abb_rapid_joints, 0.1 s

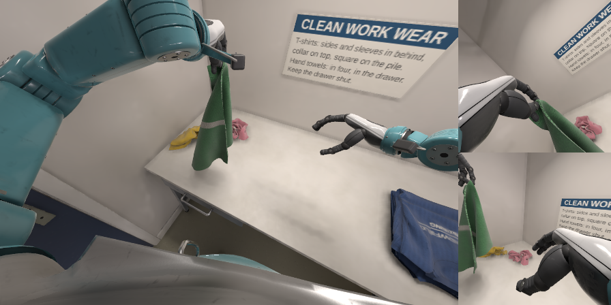R joints 50 72 -54 117 85 -28 35, 470 -200 1212, 9 66 -74, 95 17 26, 70, tips 15 4 124, 21 89 125, 4 90 126. L joints 93 34 -67 124 36 -99 74, 498 113 1380, 50 0 -87, -87 0 -50, 0, tips 17 -58 118, 22 -68 124, 5 -37 120. Torso joints 483. Base. Head 10 50. Camera 101 15 1536, 63 11 -77, 18 -98 0
T_ROB_R: MoveAbsJ [49.6,71.8,-53.7,116.8,84.5,-27.8,35.1], vmax, fine, tool0;
T_ROB_R: g_MoveTo 70.4;
T_ROB_R: Set_thumb [15.2,4.1,124.2];
T_ROB_R: Set_index [21.1,89.3,125.2];
T_ROB_R: Set_middle [4.3,89.7,125.5];
T_ROB_L: MoveAbsJ [93.0,34.4,-67.1,124.3,36.3,-99.5,73.7], vmax, fine, tool0;
T_ROB_L: g_MoveTo 0.0;
T_ROB_L: Set_thumb [16.6,-58.3,118.4];
T_ROB_L: Set_index [22.3,-68.1,124.3];
T_ROB_L: Set_middle [5.3,-36.6,119.6];
Set_torso [483.5];
Set_base [0.0,0.0,0.0];
Set_head [10.1,50.0];

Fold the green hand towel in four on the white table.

T_ROB_R: MoveAbsJ [49.6,71.9,-53.7,117.1,84.3,-27.7,35.3], vmax, fine, tool0;
T_ROB_R: Set_thumb [15.5,4.0,124.3];
T_ROB_R: Set_index [21.2,89.1,125.2];
T_ROB_R: Set_middle [4.0,90.0,125.7];
T_ROB_L: MoveAbsJ [93.1,34.5,-67.0,124.6,36.3,-99.7,73.8], vmax, fine, tool0;
T_ROB_L: Set_thumb [19.9,-76.2,106.6];
T_ROB_L: Set_index [20.7,-49.3,118.1];
T_ROB_L: Set_middle [5.6,-35.4,118.9];
Set_base [-23.8,-44.6,-5.9];
